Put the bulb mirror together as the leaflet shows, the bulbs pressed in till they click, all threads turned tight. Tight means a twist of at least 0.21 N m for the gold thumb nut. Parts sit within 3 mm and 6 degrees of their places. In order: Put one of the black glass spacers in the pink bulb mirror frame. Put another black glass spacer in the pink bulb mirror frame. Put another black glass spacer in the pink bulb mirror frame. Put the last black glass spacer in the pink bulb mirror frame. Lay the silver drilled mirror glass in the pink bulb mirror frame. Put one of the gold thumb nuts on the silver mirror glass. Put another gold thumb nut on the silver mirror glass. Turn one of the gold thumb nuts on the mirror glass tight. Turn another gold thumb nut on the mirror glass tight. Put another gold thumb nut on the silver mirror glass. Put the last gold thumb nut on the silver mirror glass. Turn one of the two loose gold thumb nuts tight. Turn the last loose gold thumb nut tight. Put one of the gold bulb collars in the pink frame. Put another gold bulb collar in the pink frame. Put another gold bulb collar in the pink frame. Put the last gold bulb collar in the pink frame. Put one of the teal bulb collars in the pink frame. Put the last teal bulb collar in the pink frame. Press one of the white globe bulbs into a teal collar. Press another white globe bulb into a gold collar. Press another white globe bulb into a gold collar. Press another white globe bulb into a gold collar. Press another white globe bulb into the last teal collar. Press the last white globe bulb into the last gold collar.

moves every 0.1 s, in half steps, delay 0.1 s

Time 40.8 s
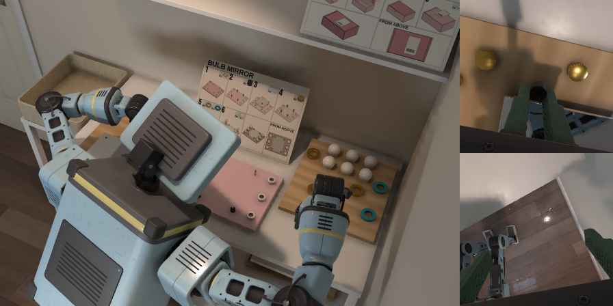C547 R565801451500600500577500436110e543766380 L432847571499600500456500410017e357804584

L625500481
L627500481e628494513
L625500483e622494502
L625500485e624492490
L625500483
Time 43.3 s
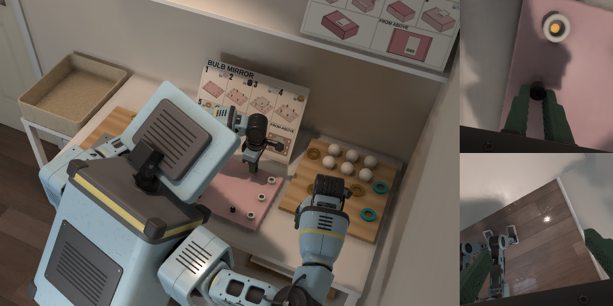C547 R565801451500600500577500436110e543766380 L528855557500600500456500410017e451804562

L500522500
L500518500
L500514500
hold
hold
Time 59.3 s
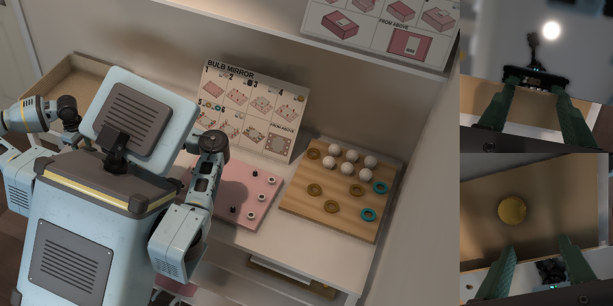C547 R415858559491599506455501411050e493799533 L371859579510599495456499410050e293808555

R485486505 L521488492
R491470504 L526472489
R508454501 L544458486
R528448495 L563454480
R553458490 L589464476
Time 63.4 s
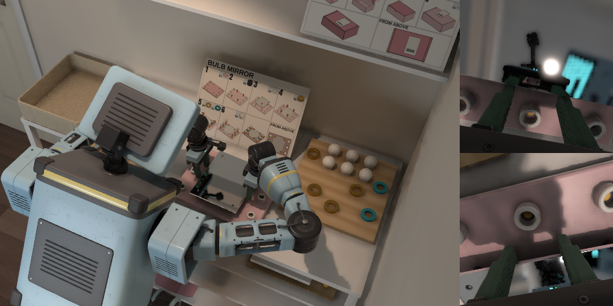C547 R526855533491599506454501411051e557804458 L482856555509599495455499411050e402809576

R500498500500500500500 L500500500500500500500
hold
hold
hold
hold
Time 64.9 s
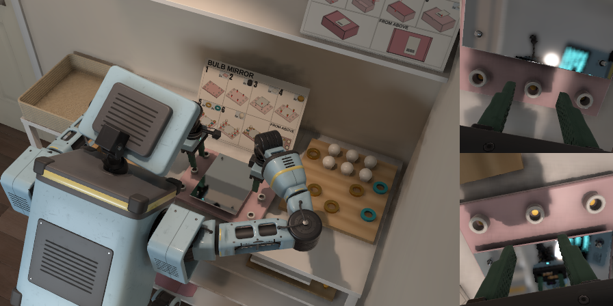C547 R531841533491600504462501408050e557801457 L478843557509599495454500411050e399803578

R505468552495432495500
R505462560497422492500
R506460566499414492500
R506458568499412492500
R506460568499414492500e470470569
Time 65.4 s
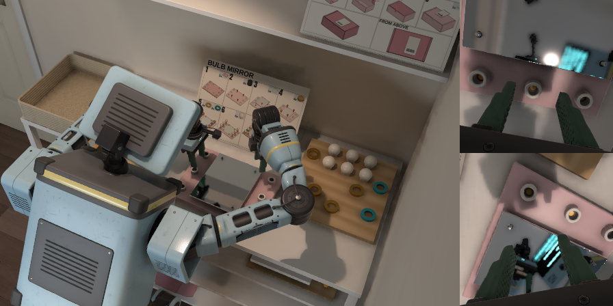C547 R532832548497600497530498405050e553796476 L478843557509599495454499411050e399804578

R505466562501420494500e471460552
R506472554503432495500e475468541
R506488542502452498500e481484530
R503502530502470498500e488498523
R503506516502486498500
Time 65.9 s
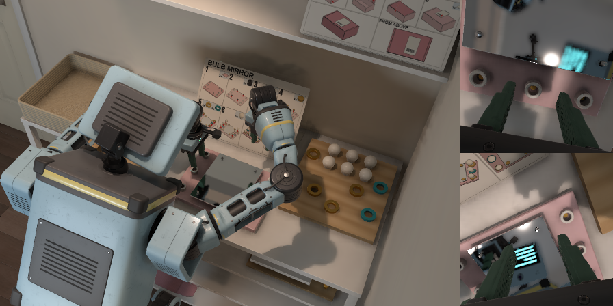C547 R534825563503600498579497439050e546788490 L478843557509599495455499411050e399803578

hold
R500502500500500500500
hold
hold
B500497500
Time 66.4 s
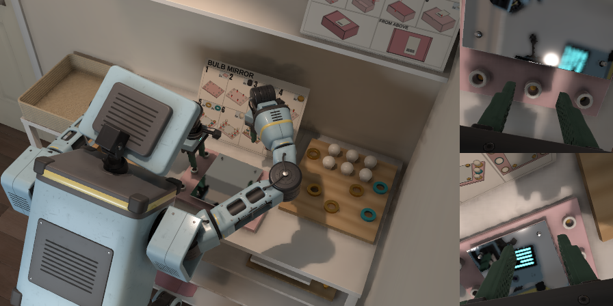C547 R534826564503600499581497442050e545789491 L478843557509599495454499411050e399803578

B500492500
B500486500
B500480500
B500475500
B499471499
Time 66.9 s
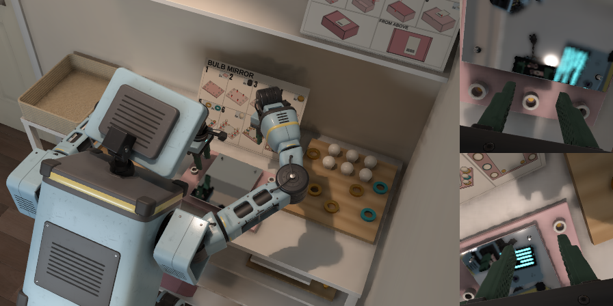C547 R540826561503600499581496442050e550789489 L484843554509599495455499411050e404803576

B499468499
B500466500
B500465500
B500465500
B499465499
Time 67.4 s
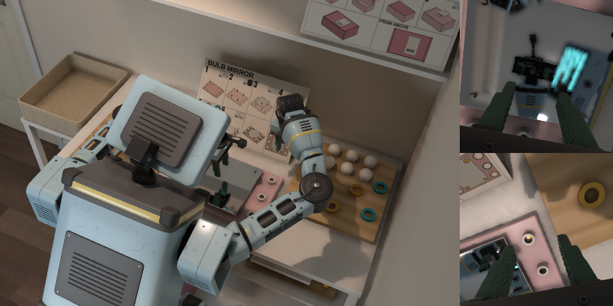C547 R557826553503600499581497442050e566789481 L501843546509599495454499411050e420803568

B499467499
B500469500
B500473500
B500477500
B500482500
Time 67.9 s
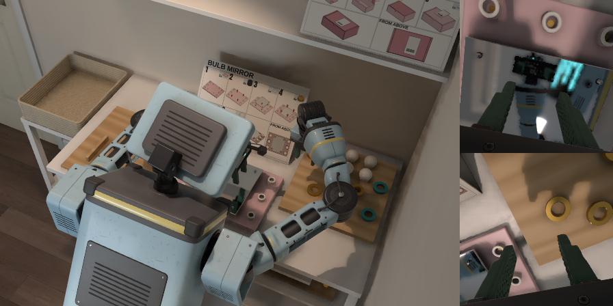C547 R572826546503600499581497442050e582789474 L516843539509599495454499411050e436803560

B500488500
B500494500
hold
R498498500
hold
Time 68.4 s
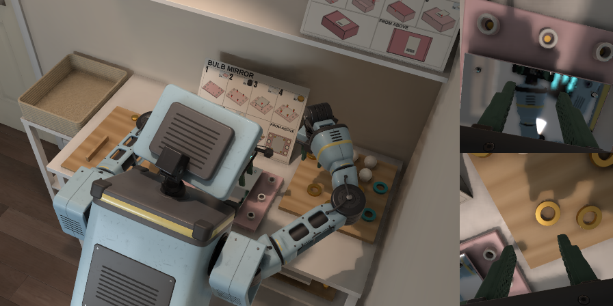C547 R576826544503600499581497442050e587789471 L520843537509599495454499411050e441803558

hold
hold
L478502504500500500493
L453502509500500502500
L426502516
L408504519503500504500
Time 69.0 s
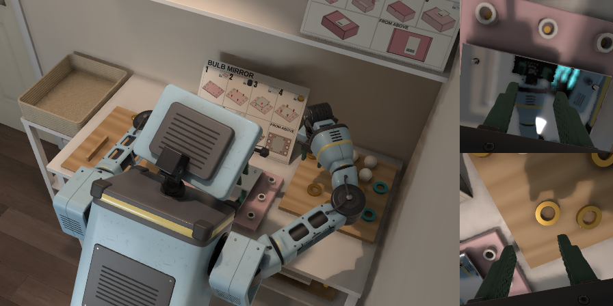C547 R576826544503600499581497442050e587789471 L515843538509599495454499411043e437804560

L394506521e404506532
L388506522501500504500e397504527
L384506523501500504500e392506520
L382506524501500506500e388506512
L382506524
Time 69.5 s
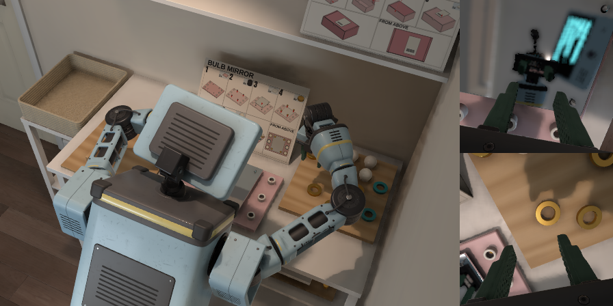C547 R576826544503600499581497442050e587789471 L487845543507600497454500411043e411806568

L382506524503500504500
L382506524503500506500
L382504524
L382506524501502506500e378496465
L386506523
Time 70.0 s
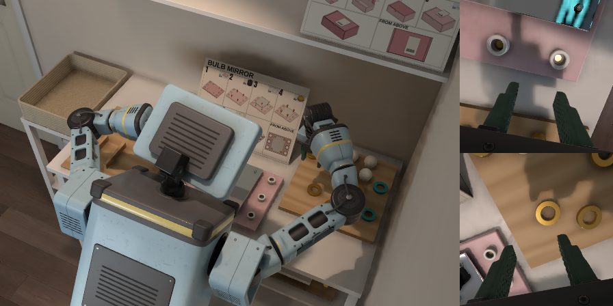C547 R576826544503600499581497442050e587789471 L455846550504600499455500411043e379808565

L398508521503500504500
L412514518503500504500
L437522513501500504500
L461528509
L482520503
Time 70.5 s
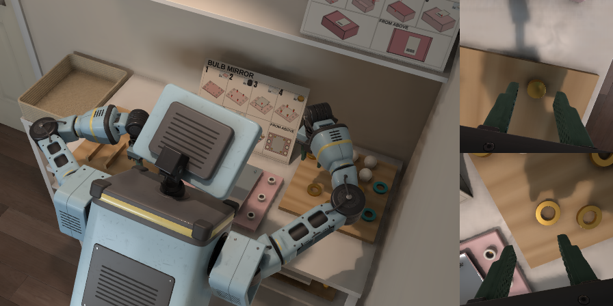C547 R576826544503600499581497442050e587789471 L430849555501600500454500411043e353808553

hold
hold
hold
L498522502
L498542502
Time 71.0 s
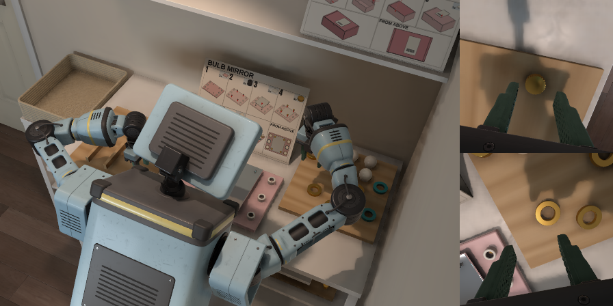C547 R576826544503600499581497442050e587788471 L428852555500600500454500411043e351809551

L498548502
L498544502
L498528500
L500508500
hold
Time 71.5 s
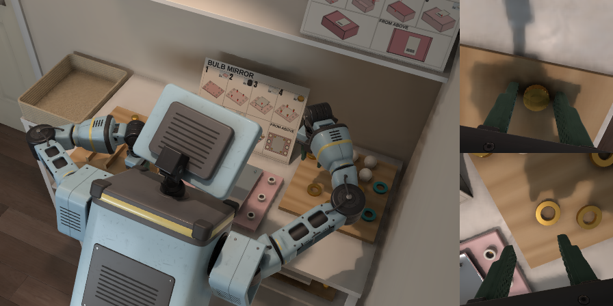C547 R576826544503600499581497442050e587788471 L427863555500600500454500411043e350813550

hold
L500500500500500502460
L500500500500500502460
L500500500500500500460
L500500500500500500472
hold
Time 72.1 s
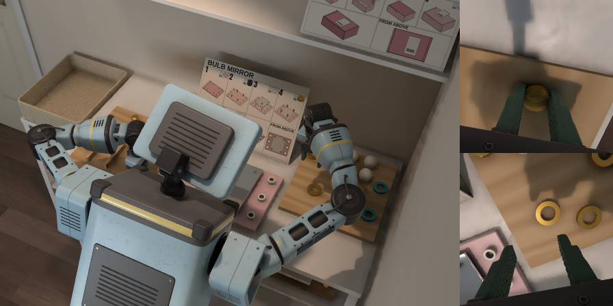C547 R576826544503600499581497442050e587788471 L427862556500600500454500411027e350813550

hold
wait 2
L500486500
L502464500
L518444499
L543430500e543472535
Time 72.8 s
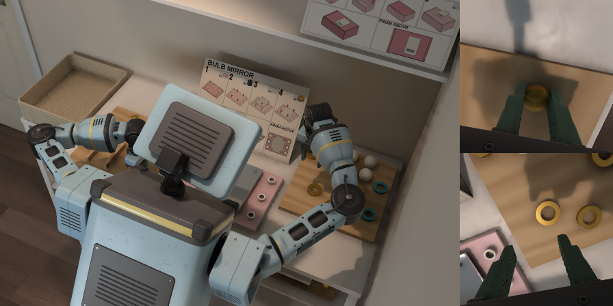C547 R576826544503600499581497442050e587788471 L428859556500600500454500411026e351812551

L573440501500500500500
L602466502
L620488500
L624496500
L624498500
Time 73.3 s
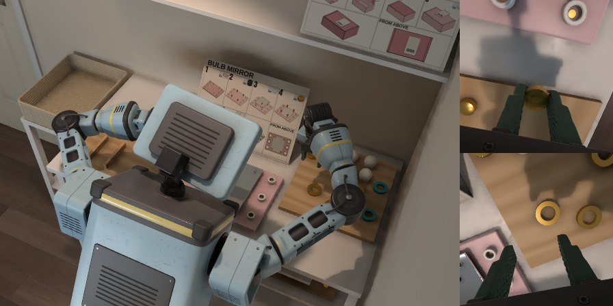C547 R576826544503600499581497442050e587789471 L449847556499600500454499411026e374808563

L624498500e621492519
L626498501e621488508
L624498502e620490498
L626498501e618492489
L626498501e616490479
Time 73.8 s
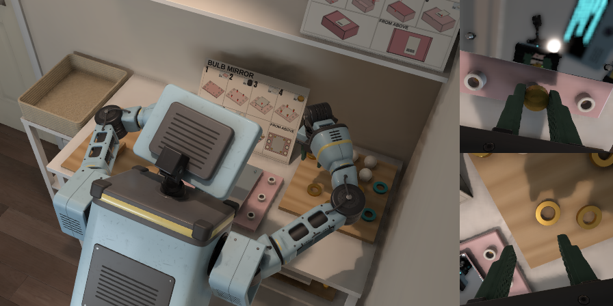C547 R576826544503600499581497442050e587789471 L483846556499600500454499411026e408806568

L624498502e614488469
L624498502e612490459
L616500503e607488454
L604504503e594490448
L584508503e578494451
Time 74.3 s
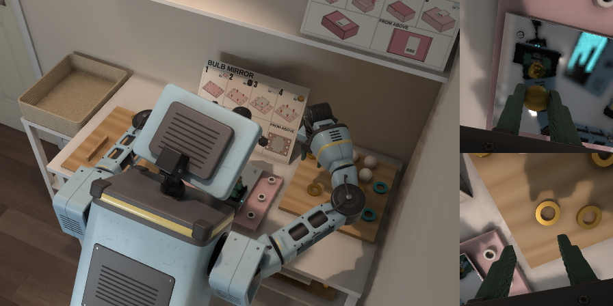C547 R576826544503600499581497442050e587789471 L516846555499600500454499411026e440803558

L560516503
L533520504
L513510504
hold
hold
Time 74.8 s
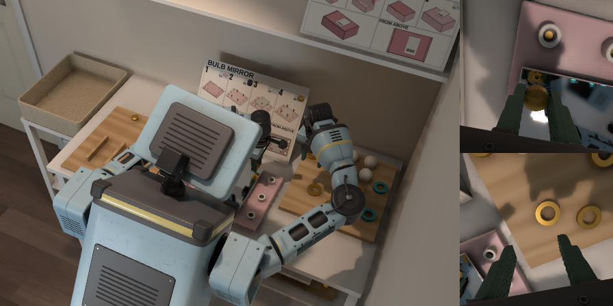C547 R576826544503600499581497442050e587789471 L530849556499600500454500411026e454803550

hold
hold
L500510502
L498518502
L500518502
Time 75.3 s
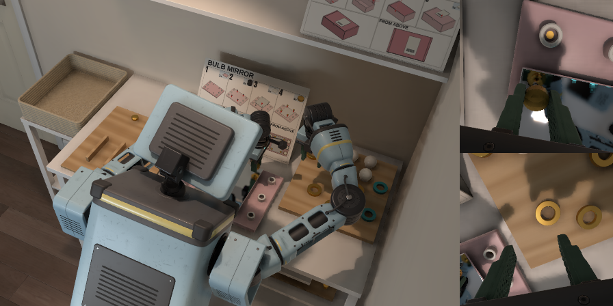C547 R576826544503600499581497442050e587789471 L530850556500600500454500411026e454803550

L500514502
L500512500
L500510500
L500508500
L500506500
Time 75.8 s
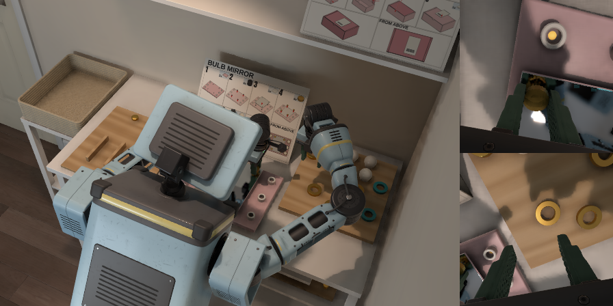C547 R576826544503600499581497442050e587789471 L530854556500600500454500411026e454806550

L500504500
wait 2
L498502500500500500516
hold
L500502500
hold
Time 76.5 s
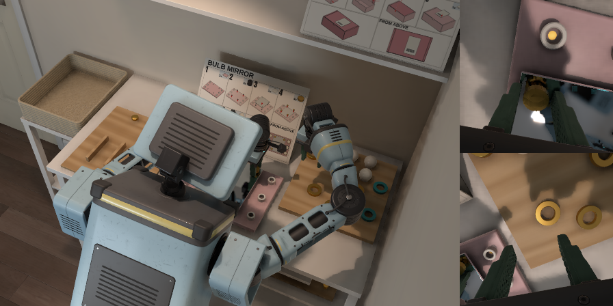C547 R576826544503600499581497442050e587789471 L530854556500600500454500411042e453806550

L498488500
L494468501
L479452508500490500500
L454448516500472500500
L426460528500456500500e429484545
